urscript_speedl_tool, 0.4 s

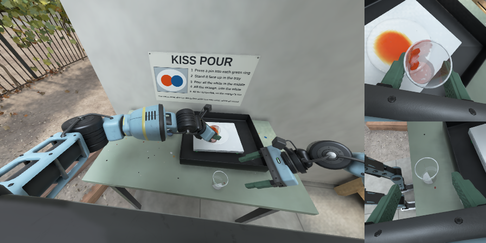R 224 423 185, -71 70 8, 10 -1 99, 82. L 151 443 377, 66 68 31, 48 -7 -87, 53. Base. Head 6 44. Camera 579, 0 69 72, 100 0 0

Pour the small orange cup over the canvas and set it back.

speedl(in_tool([0.000, 0.000, 0.000, 0.00, 0.00, 0.00]), a=5) # right
rq_move(65) # right
speedl(in_tool([-0.189, 0.139, -0.187, -0.32, -0.04, 0.42]), a=5) # left
rq_move(138) # left
set_base([0.000, 0.000, 0.000])
set_head([0.00, 0.00])
